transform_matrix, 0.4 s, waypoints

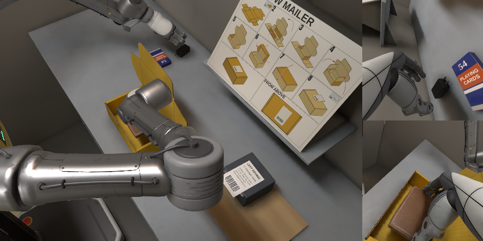R 489 -49 920, 0 0 -100, 3 100 0, 104, tips 8 -14 131, 25 109 136, 7 106 136, -11 105 132. L 825 250 881, 58 13 -81, -22 97 -1, 58, tips 13 -14 134, 25 -89 135, 7 -88 135, -11 -89 132. Base. Camera 258 -652 1772, 32 49 -81, 82 -57 -2
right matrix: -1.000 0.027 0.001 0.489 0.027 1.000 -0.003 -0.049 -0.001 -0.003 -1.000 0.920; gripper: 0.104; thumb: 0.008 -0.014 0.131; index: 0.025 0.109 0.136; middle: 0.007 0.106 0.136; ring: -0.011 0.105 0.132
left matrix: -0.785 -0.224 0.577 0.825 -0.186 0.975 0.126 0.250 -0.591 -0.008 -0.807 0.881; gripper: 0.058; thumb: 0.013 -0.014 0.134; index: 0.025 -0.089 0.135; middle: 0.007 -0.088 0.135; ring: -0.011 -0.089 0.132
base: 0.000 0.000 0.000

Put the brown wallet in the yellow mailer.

right matrix: -1.000 0.031 0.000 0.494 0.031 1.000 -0.003 -0.044 0.000 -0.003 -1.000 0.910; gripper: 0.091; thumb: 0.005 0.001 0.135; index: 0.024 0.104 0.137; middle: 0.007 0.102 0.136; ring: -0.010 0.101 0.132
left matrix: -0.785 -0.224 0.578 0.824 -0.185 0.975 0.127 0.250 -0.591 -0.008 -0.807 0.881; index: 0.025 -0.088 0.135; middle: 0.007 -0.089 0.135; ring: -0.011 -0.088 0.132
